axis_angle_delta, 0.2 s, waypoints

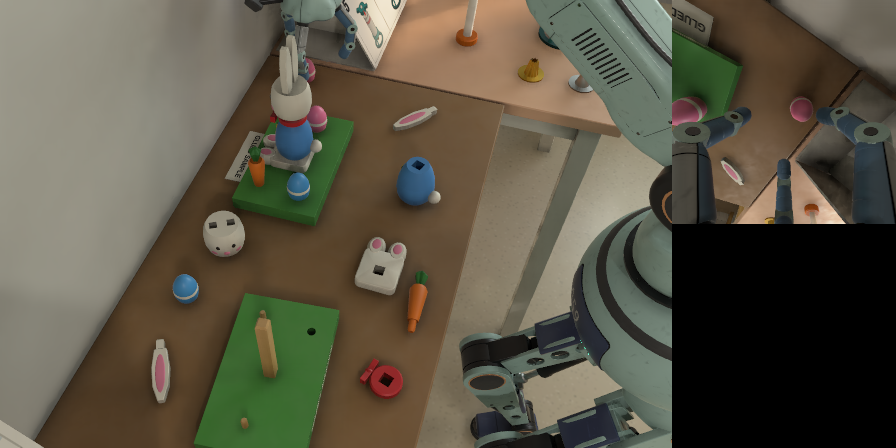R 429 -423 73, -2 1 -100, -37 -93 0, 83, tips 0 -50 147, 42 25 147, -43 25 147. Base. Camera 434 507 807, -3 -61 -79, -100 5 0

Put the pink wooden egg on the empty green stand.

position: 0.0 -0.1 0.0; rotation: -0.39 -0.32 0.86 0.3; gripper: 8.3; thumb: 0.0 -0.1 0.0; index: 0.0 0.0 0.0; middle: 0.0 0.0 0.0
base: 0.0 0.0 0.0
